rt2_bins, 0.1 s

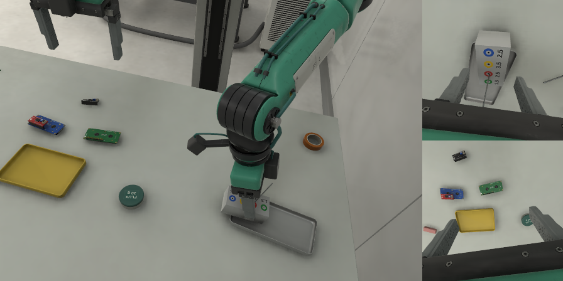R 668 -188 246, 0 0 -100, 0 100 0, 110. L 805 167 67, 4 25 -97, -99 17 0, 70. Camera 1122 73 552, -67 -1 -74, -13 99 10

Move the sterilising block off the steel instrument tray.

0 128 128 128 128 128 128 0 128 127 128 121 131 133 93
